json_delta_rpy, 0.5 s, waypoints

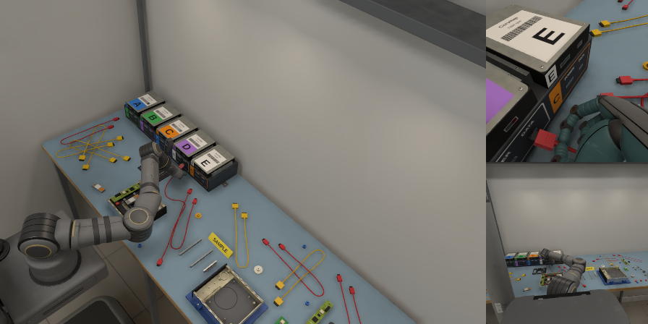R 621 109 27, 51 46 -73, 13 -88 -46, 0, tips 15 29 91, 19 40 91, 5 37 56. Base. Camera -22 -753 1203, 54 45 -72, 71 -70 10

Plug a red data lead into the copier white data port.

{"arm": {"position": {"x": 2.2, "y": -1.0, "z": 0.7}, "thumb": {"thumb_x": -0.4, "thumb_y": 4.0, "thumb_z": -1.8}, "index": {"index_x": -0.9, "index_y": -3.5, "index_z": -2.6}, "middle": {"middle_x": 0.0, "middle_y": 0.0, "middle_z": 0.2}}, "base": {"forward": 0.0, "left": 0.2, "turn_left": 0.0}}
